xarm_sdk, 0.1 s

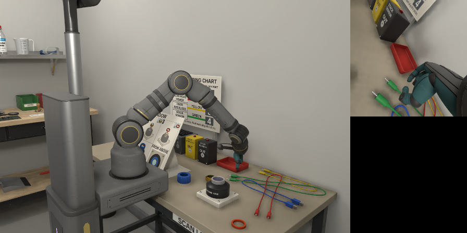R 525 -157 50, 3 -1 -100, 87 49 2, 7, tips 14 25 90, 15 51 91, 5 37 62. Base. Camera -441 -867 531, 63 75 -21, 76 -64 0
arm.set_servo_cartesian([525.3, -157.1, 49.9, 178.9, 1.3, 119.6])
arm.set_gripper_position(73)
arm.move_thumb(14.3, 24.6, 90.3)
arm.move_index(15.2, 51.4, 91.1)
arm.move_middle(5.3, 36.7, 61.7)
base.move(0.0, 0.0, 0.0)

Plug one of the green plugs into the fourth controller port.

arm.set_servo_cartesian([532.2, -159.0, 26.6, 178.2, 2.0, 120.6])
arm.set_gripper_position(61)
arm.move_thumb(14.3, 26.6, 89.4)
arm.move_index(15.2, 49.4, 90.1)
arm.move_middle(5.3, 36.7, 62.8)
base.move(0.0, 0.1, 0.0)
